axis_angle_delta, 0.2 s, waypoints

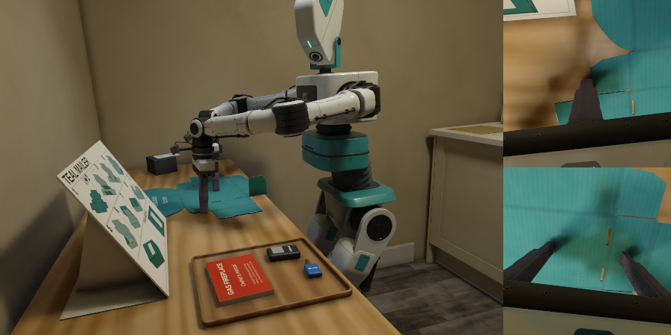R 498 -114 15, 1 0 -100, 8 -100 0, 127. L 555 168 14, 8 2 -100, 13 -99 -1, 0. Base. Camera 591 1208 393, -18 -95 -24, -98 20 -6

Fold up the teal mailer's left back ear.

right position: -0.1 0.1 -1.7; rotation: -0.59 0.79 -0.13 0.5; gripper: 12.8
left position: 0.3 -1.0 1.7; rotation: -0.98 -0.10 -0.16 3.1
base: 0.0 0.0 0.0
